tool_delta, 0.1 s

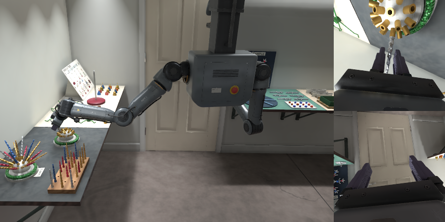R 377 682 1940, -23 63 75, -95 3 -32, 94. L -629 716 1427, -52 75 41, -15 39 -91, 23. Base. Camera 1594, 1 39 92, 100 -3 0

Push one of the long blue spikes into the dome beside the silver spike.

R500500500 L501501487 B500500500
